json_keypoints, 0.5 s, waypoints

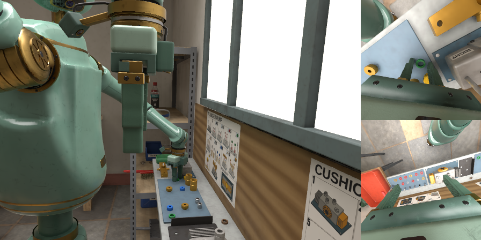R 276 -401 414, 0 0 -100, 0 100 0, 110. L 413 392 13, -1 0 -100, 66 76 -1, 35. Base. Camera 299 -715 480, 11 98 -16, 99 -10 3
{"right": {"points": [276.5, -401.4, 534.3, 276.4, -466.4, 414.3, 276.4, -336.4, 414.3]}, "left": {"points": [413.5, 392.7, 133.3, 430.6, 413.1, 13.2, 394.8, 371.9, 13.5]}, "base": [0.0, 0.0, 0.000]}

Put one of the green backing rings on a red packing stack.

{"right": {"points": [276.6, -401.3, 534.3, 276.6, -466.3, 414.3, 276.6, -336.3, 414.3]}, "left": {"points": [412.7, 392.4, 136.1, 418.4, 399.8, 16.0, 405.3, 384.7, 16.2]}, "base": [-0.1, -0.1, 0.000]}
